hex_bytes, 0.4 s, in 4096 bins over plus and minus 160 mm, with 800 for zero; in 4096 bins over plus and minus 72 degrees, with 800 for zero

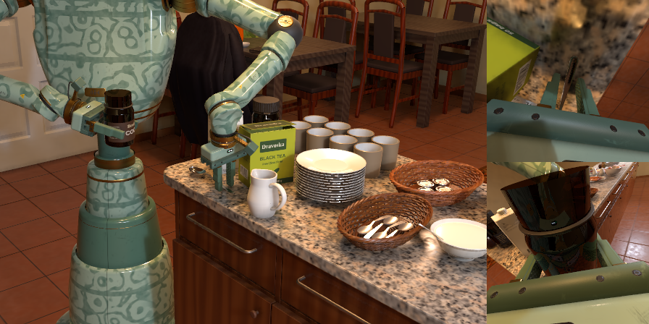R -281 475 1457, 94 23 -23, -24 1 -97, 72. L -38 618 1460, 1 99 17, -77 12 -63, 27. Camera 1533, 1 36 93, 100 -2 0

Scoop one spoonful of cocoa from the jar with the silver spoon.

8008008008008008006DB8067FB821800800800FEF
